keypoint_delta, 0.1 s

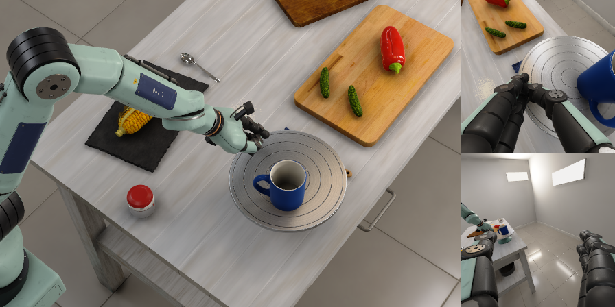R -392 1230 231, 92 12 37, 34 20 -92, 152, tips 0 -92 177, 15 90 178, -15 90 178. L 18 1465 965, 56 80 21, 40 -3 -92, 0, tips 0 -22 171, 15 -27 191, -15 -27 192. Camera 2462, -3 84 54, 100 3 0

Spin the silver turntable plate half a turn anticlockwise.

R501500500 L486504486499500498499500498t500482485i500505500m500526494
